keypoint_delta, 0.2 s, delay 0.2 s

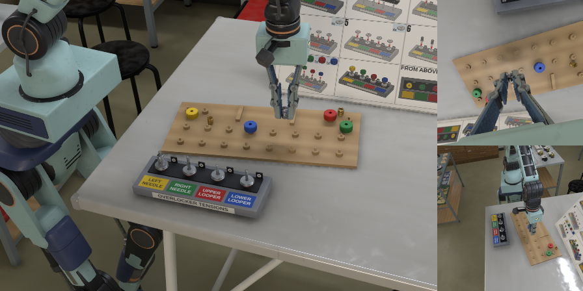R 72 778 1062, 0 100 0, -97 0 23, 12. Base. Camera 870, -5 63 77, 100 8 0

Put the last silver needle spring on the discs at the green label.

R422488456495499500504499501 B500500500
